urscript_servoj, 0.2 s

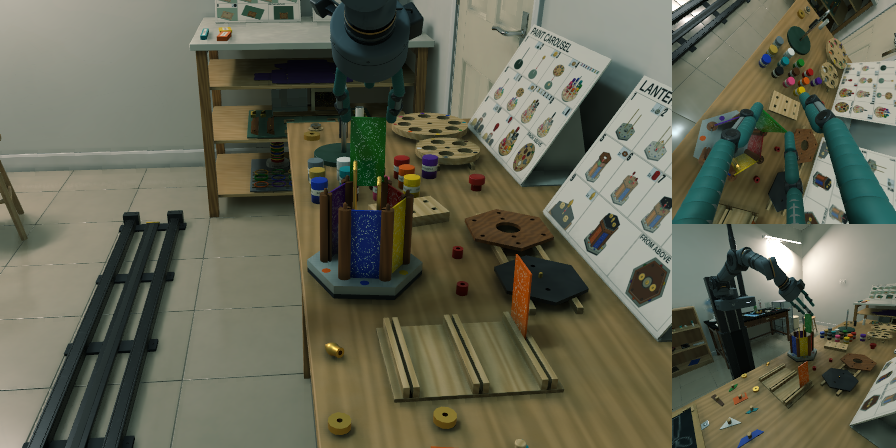R joints 36 -44 65 51 32 71 -27, 716 191 1085, 11 70 -71, 11 70 71, 63. Torso joints 893. Base. Camera 564 -799 1360, 9 90 -43, 99 -10 0
servoj([0.6209, -0.7713, 1.1264, 0.8892, 0.5534, 1.2312, -0.4742])
rq_move(129)
set_torso([0.893])
set_base([0.000, 0.000, 0.0000])

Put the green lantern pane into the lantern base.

servoj([0.6226, -0.7732, 1.1489, 0.8886, 0.5690, 1.2145, -0.4879])
rq_move(142)
set_base([0.000, 0.000, -0.0001])
